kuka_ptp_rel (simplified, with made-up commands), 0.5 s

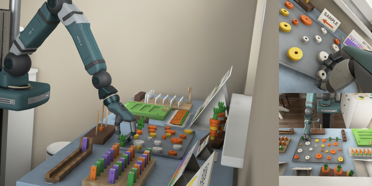R joints 16 31 114 -3 0, 595 -143 21, 0 0 -100, 96 -28 0, 21, tips 15 29 124, 24 65 126, 6 65 126. Torso joints 487. Base. Camera 1016 -1806 515, -22 96 -18, 97 24 10

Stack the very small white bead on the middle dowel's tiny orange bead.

GRIP(2.0)
SET_thumb({thumb_x 1.2, thumb_y 5.6, thumb_z -2.7})
SET_index({index_x -1.0, index_y -0.9, index_z -1.3})
SET_middle({middle_x 0.0, middle_y -0.2, middle_z -2.0})
